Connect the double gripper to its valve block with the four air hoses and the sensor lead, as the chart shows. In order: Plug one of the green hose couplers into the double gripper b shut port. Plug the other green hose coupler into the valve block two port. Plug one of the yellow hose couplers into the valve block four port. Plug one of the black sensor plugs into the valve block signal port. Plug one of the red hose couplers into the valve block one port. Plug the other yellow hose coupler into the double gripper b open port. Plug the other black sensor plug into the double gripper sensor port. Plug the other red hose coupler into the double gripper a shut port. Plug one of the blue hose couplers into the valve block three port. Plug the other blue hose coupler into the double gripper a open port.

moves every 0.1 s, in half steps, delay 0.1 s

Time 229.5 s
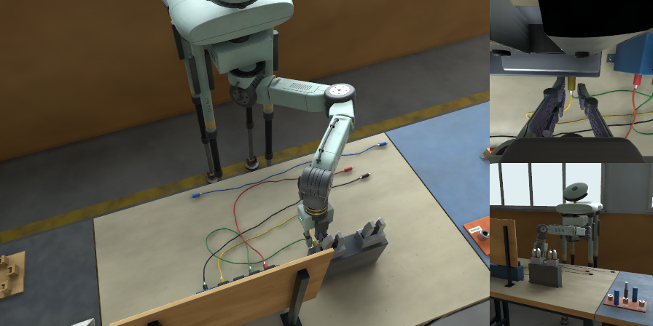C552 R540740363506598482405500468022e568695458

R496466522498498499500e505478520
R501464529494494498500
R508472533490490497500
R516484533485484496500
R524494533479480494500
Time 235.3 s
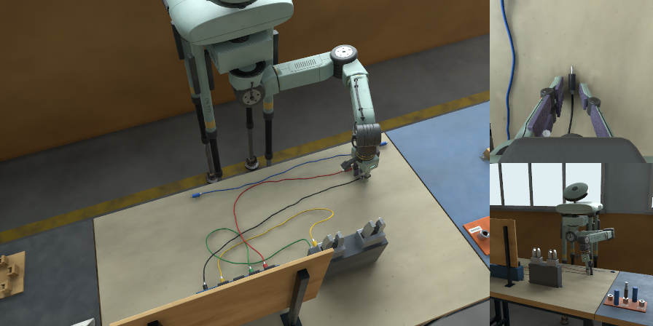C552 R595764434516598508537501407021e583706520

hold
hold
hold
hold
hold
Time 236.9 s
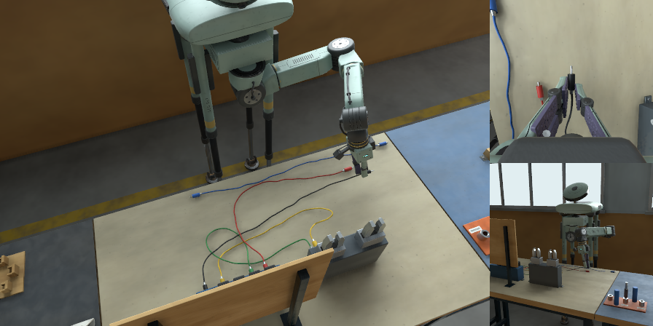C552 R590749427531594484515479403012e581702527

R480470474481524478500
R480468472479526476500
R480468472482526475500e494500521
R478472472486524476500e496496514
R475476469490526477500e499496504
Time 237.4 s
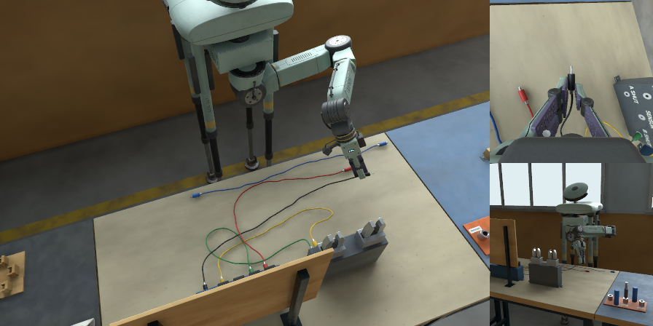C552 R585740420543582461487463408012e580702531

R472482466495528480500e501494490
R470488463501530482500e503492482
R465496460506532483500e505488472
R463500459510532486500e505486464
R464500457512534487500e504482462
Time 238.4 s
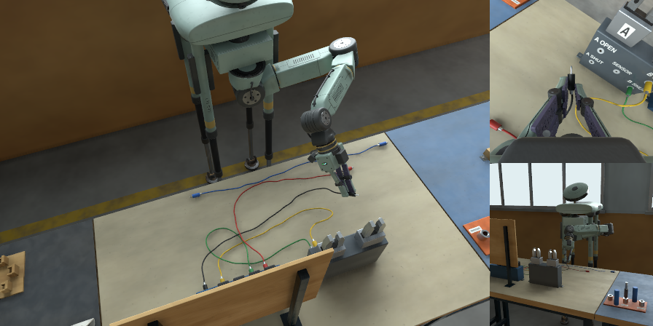C552 R568737400537576447431484429012e582695514

R472510472527524501500
R472510472530524504500e495480439
R474512473531524508500e493482438
R474512474529526508500
R476512475527526507500
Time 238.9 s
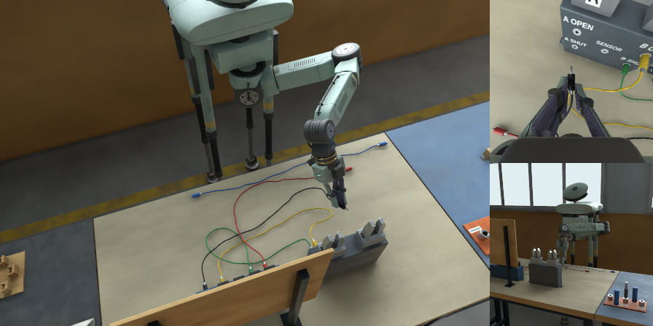C552 R561740393524589461417498444012e581691499

R474512473527526509500
R475512471526526511500
R478514472522524510500
R485516469517520506500
R493520463513516505500
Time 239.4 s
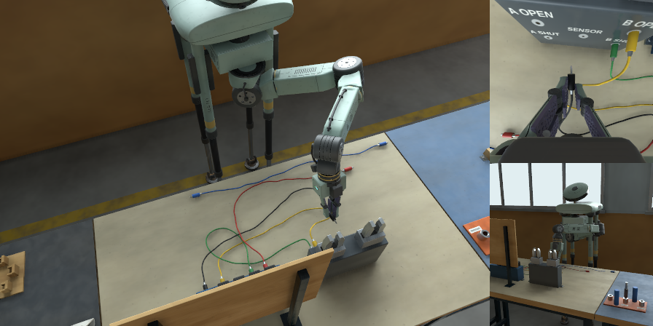C552 R555744386509597478406501465012e579694483

R502522461507508504500
R505520464503504503500e490506466
R507514473e493504478
R505510483
R504506493
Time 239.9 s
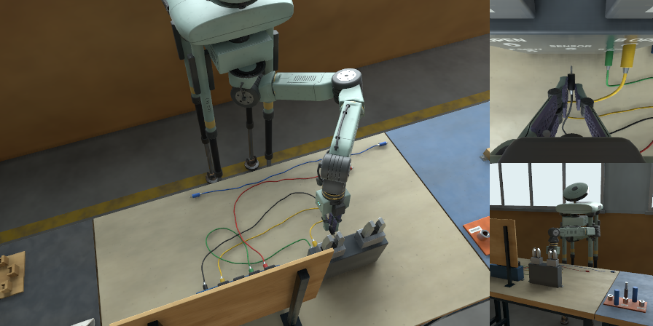C552 R555748377505598483404500471012e576697474

hold
hold
hold
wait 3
R502500494
R503500488
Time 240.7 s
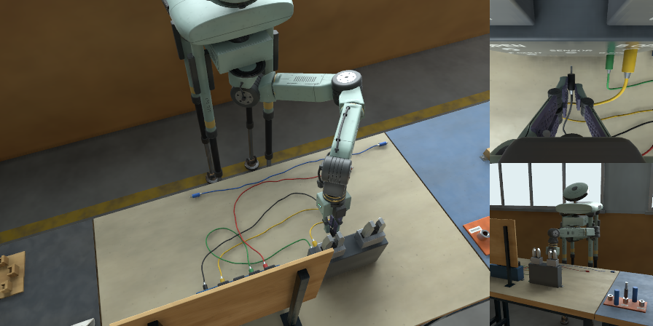C552 R556749376506598482404500470012e576697474

R505500483502498501500
R508500479
R508500479
R505500481
R504500485
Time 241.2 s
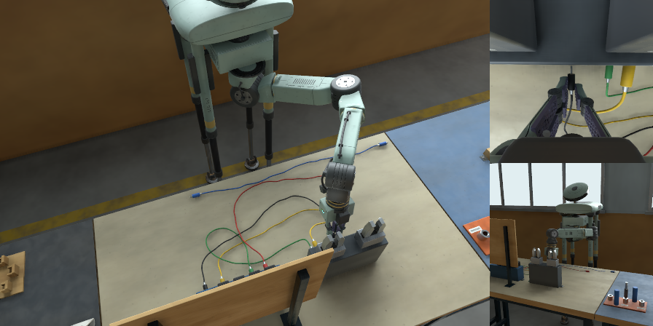C552 R557749371505599484405500470012e575698469

R505500487
R505500483
R505500481
R505500481
R508502479
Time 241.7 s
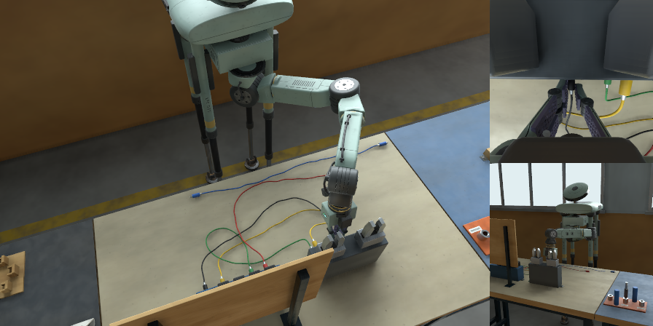C552 R558749369505599485405500469012e573698466

R505502481
R505502483
hold
hold
R503502490e501494504
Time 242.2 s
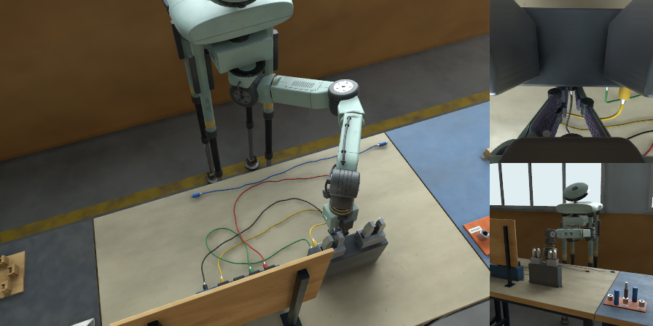C552 R558749368505599486405500469012e572699464

R501502498
hold
hold
R499500498
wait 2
R498500499
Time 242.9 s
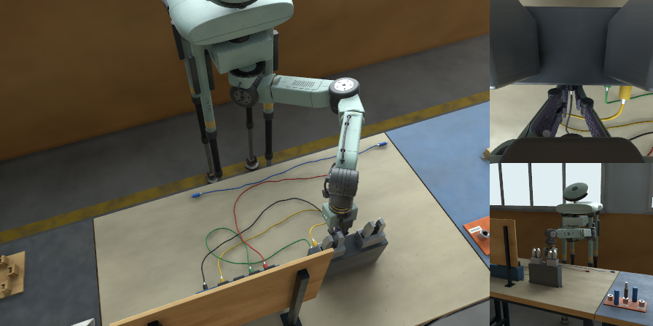C552 R558749368505599484405500469011e573698466

R497500503
hold
hold
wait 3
R497500503502500501510
R498500501
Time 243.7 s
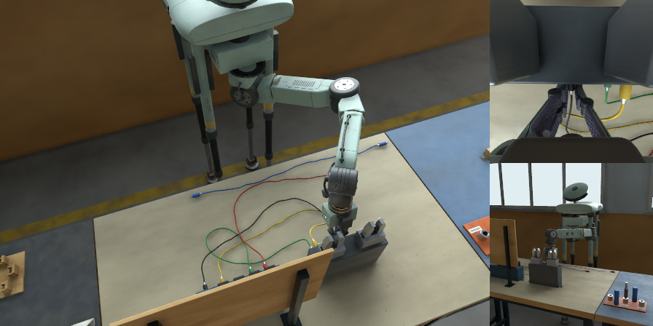C552 R558749368506598483405500469011e573698466

hold
hold
hold
hold
hold
R499492504
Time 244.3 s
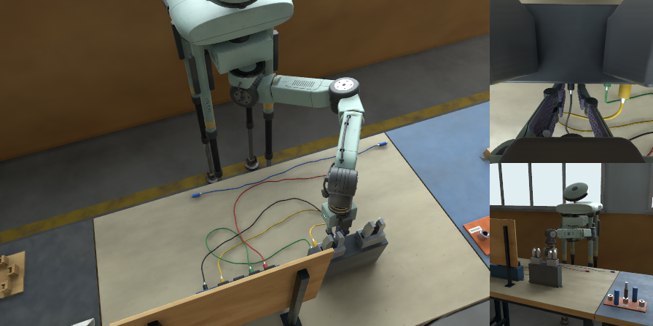C552 R558749368506599484405500469022e573698466

R497484510498500499512
R495472517
R495466526498498499500
R498464532494494498500
R501466535489488495500e511472546
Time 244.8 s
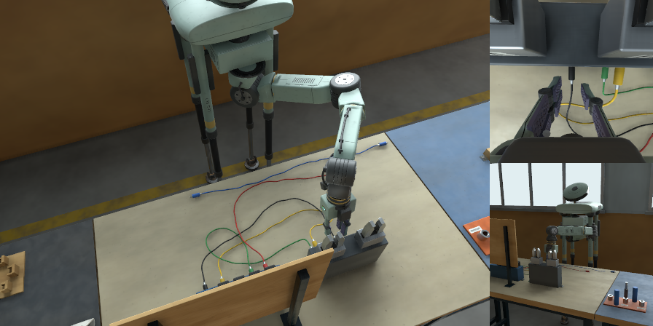C552 R557742373507598481405500468034e575695472

R507476537484482492500e513474559
R511486536477478492500e516482566
R515494539473476491500
R515496537473476493500
R515496537471474492500
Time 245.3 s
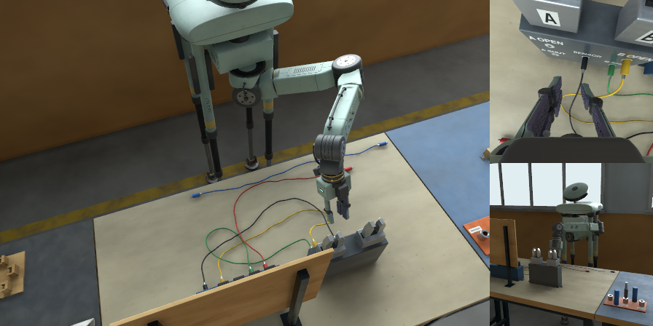C552 R560738383520591464414499450034e579690490

R515496537470476494500
R517498539469476494500
R517498539470476496500e506506572
R516496541471476499500
R517496544477476502500
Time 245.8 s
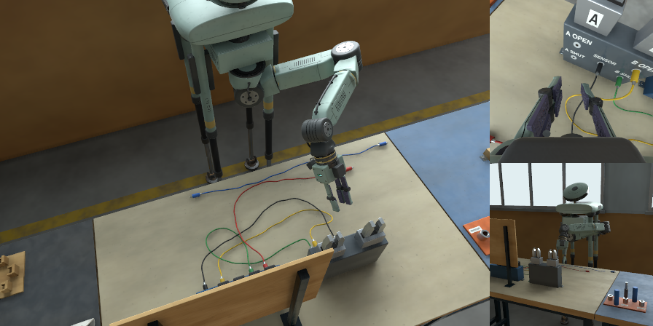C552 R564737393533578447426486434034e581692508

R520500551481472508500
R523502556484468512500
R522500559488466515500e495510557
R523500562490466516500e492506556
R522500559492466516500e491508549
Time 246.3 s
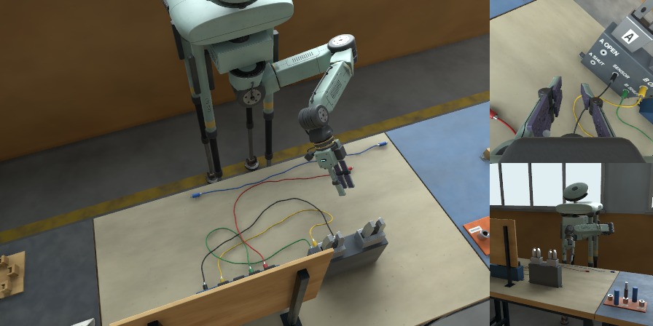C552 R569737408541574446450469419034e580695524

R522504559495466517500e492510547
R520506557499468518500e490504537
R518510550505472520500
R517514546510472523500
R516516543516474525500
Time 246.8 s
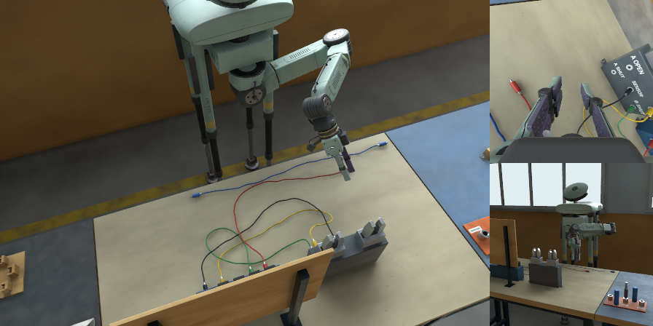C552 R575739422540582459480464409034e578697533

R512516540519474523500
R512518540521474522500
R512518540521474522500
R512518540522474520500e497482487
R512518540524472519500e499480489
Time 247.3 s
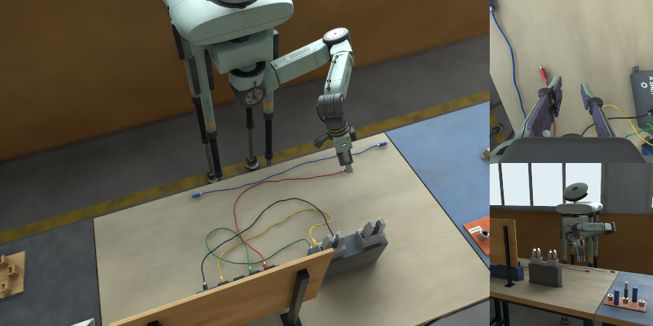C552 R578743433529594482508479403034e578695532

R513516538523472516500e500484485
R511514536521474516500e501490488
R509512529517478513500
R507510522514484508500
R505506514509492504500
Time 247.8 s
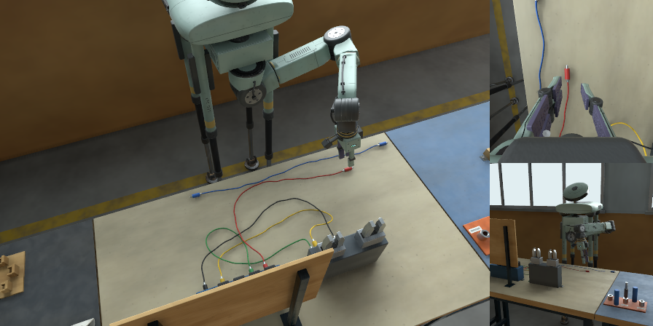C552 R580747441519598504530498405034e578692529

R502502507504496501500
hold
hold
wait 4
R500508500
R500518500
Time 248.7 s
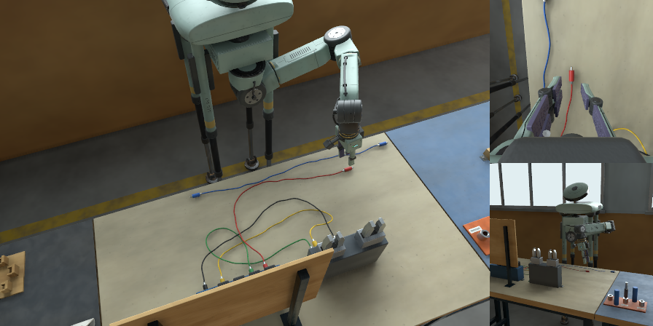C552 R581747442518598506532500405034e578692528

R502534501
R502548499
R502554499e507524498
R501554498e505520497
R500544500e504516501
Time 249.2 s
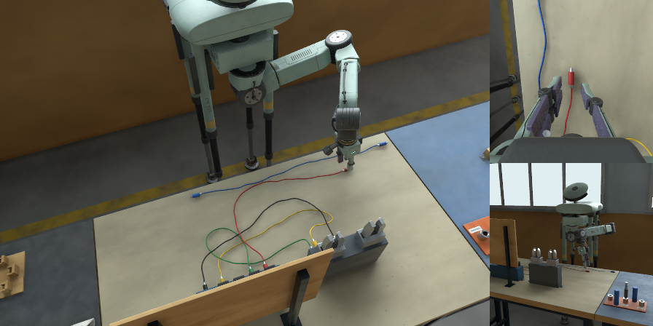C552 R581758442518598506532500405034e580698528

R502534501500500500500
R502522501
R500514500
hold
R498504499500500500466
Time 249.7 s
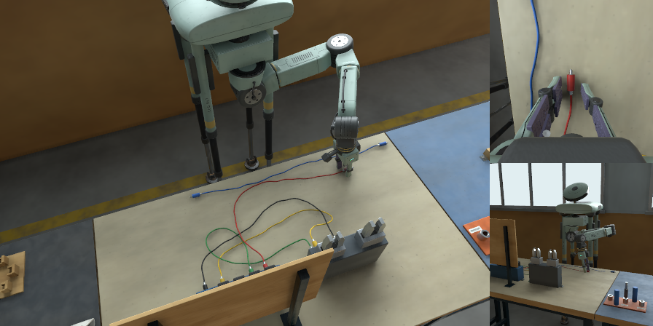C552 R581764442518598506532500405033e581700528

hold
hold
hold
hold
hold
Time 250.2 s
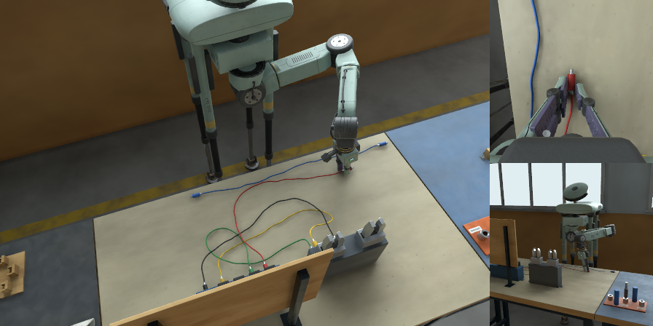C552 R581764442518598507532501405013e581700528

hold
hold
hold
hold
R500494500
R500486500
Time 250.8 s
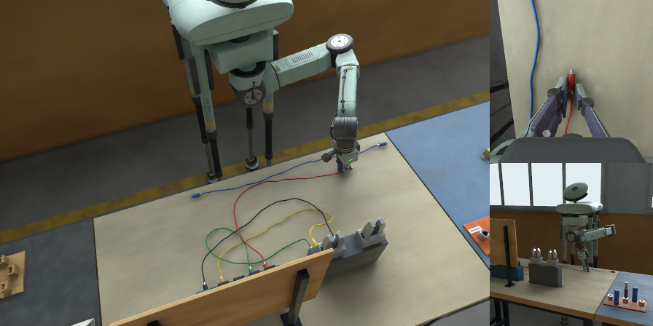C552 R581764442518598506532500405013e581700528

R501472498498502499500
R500462494496506499500
R500456485495512497500
R497458479491518494500
R495464470488526491500e495486503
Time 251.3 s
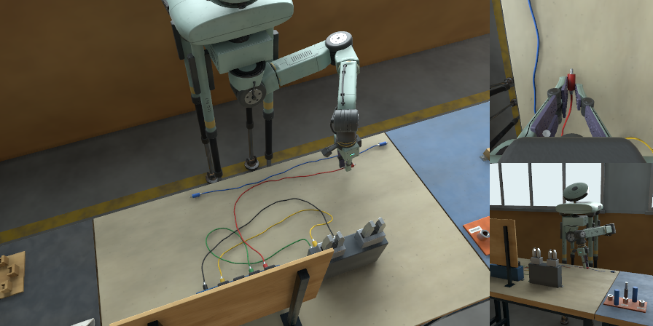C552 R581755439521598501524495403013e580697529

R495472465487530488500
R494474461485532486500
R494474461483534485500
R496474462484534483500
R496474462486532482500
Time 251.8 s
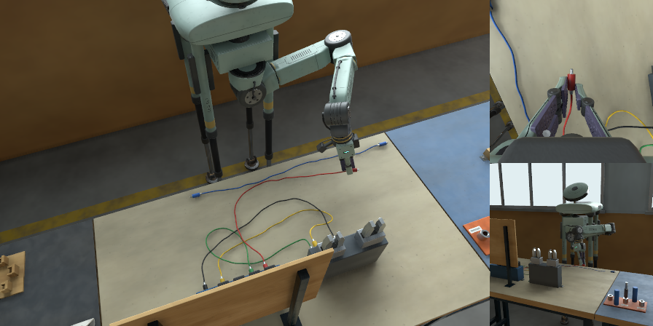C552 R579748430530593481494482402013e579697530

R494474461487532480500
R494474461487530478500e498494501
R494474461488530476500
R494474461490530477500
R494478461493530480500
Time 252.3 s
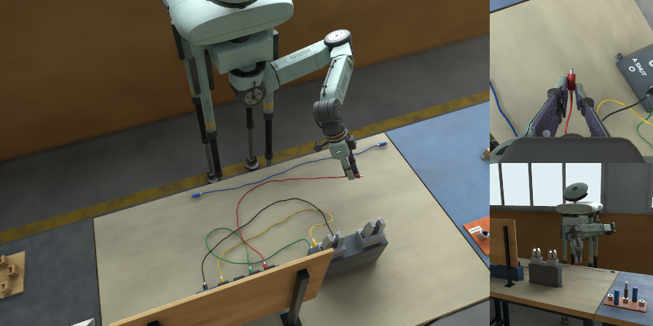C552 R578741419540583461463476410013e579697529

R493484463496528482500
R493494463505528487500
R491504463513530491500e505488466
R492510461519530497500
R491516463524530502500
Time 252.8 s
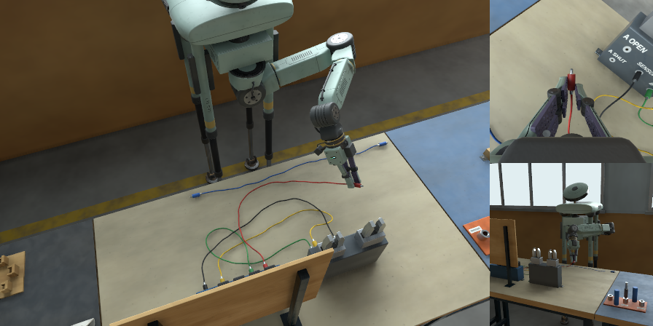C552 R576740410537582457439487422013e581695522

R491520463526530505500
R491518463524530504500
R491518463524530504500
R491518463523532506500
R491520463521532506500e501504440
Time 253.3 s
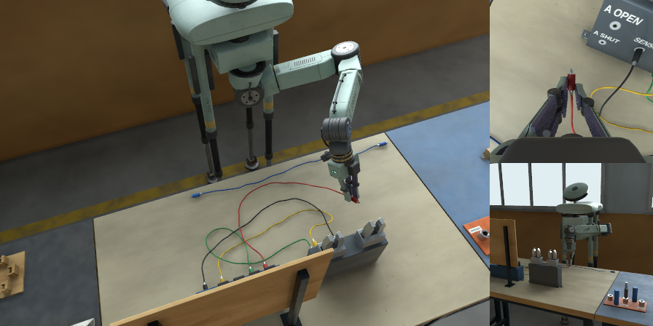C552 R573745400522592468420499441013e582696506

R491518464519532507500e499504442
R491518463519532507500
R494520461518530509500
R498522460513526507500
R501522457509520504500
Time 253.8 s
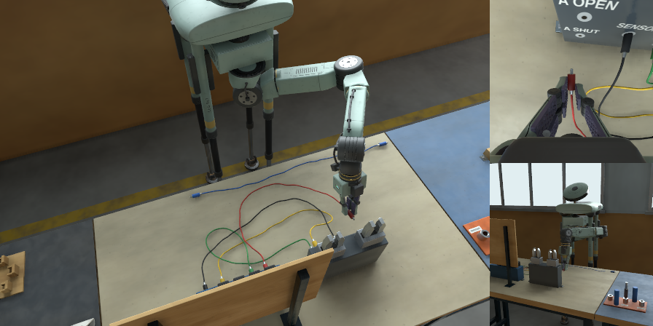C552 R572750390509597479406501465013e582699491

R507524458506512502500
R508522461502506501500
R508516471
R505510481e496502484
R503506490e498496493
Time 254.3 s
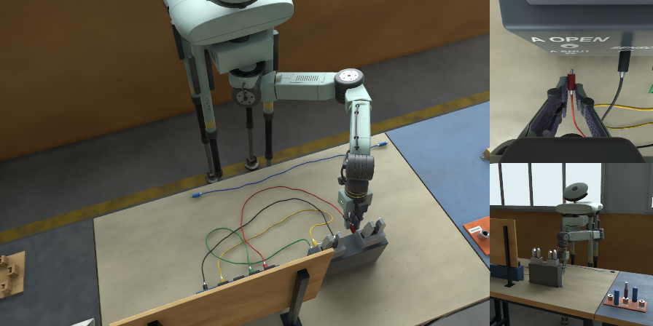C552 R573755381506598482404500470013e580702482

hold
hold
hold
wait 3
R503500495
R507500489
